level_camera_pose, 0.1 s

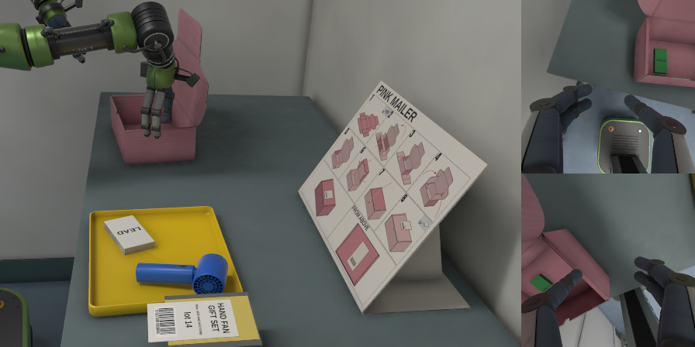R -185 466 1210, -3 100 -1, -18 -1 -98, 74, tips 0 -46 145, 12 45 147, -12 45 147. L -450 411 1534, 47 87 17, 35 0 -94, 45, tips 0 32 146, 12 -31 147, -12 -30 147. Base. Camera 584, 4 43 90, 100 -9 0
R454616553497600499482499402074t500500500i500500500m500500500 L387603633547587517535500406045t500500500i500500500m500500500 B500500500

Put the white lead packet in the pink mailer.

R456617536496600498465497406074
